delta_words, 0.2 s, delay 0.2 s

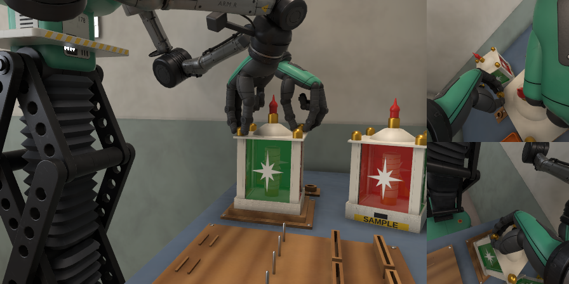R 54 53 645, 0 100 0, -36 0 93, 13, tips 16 33 125, 24 60 126, 7 61 125, -10 40 66, -21 39 60. L 183 54 712, 1 100 -1, -86 1 51, 14, tips 15 -32 124, 24 -61 126, 7 -62 125, -10 -40 66, -21 -39 59. Base. Camera 1028, 0 13 99, 100 0 0

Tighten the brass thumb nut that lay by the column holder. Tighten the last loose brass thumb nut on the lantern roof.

R left 2 down 1 away 1 cw 54 close 13t500514495i499494497m499494497r500500495l501501495 L right 1 tipaway 1 cw 54 close 14t501485495i498505498m499508497r500500496l501500497 B500500500
